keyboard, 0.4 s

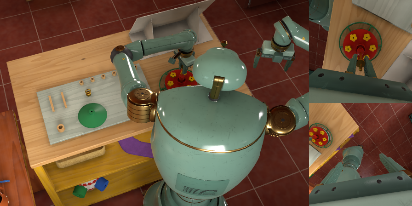R 485 1223 970, 1 100 0, 99 -1 -12, 110. L 165 1472 1142, 0 100 0, -51 0 86, 21. Camera 2393, 2 84 54, 100 -2 0

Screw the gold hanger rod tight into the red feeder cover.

L> a1 e37 x21
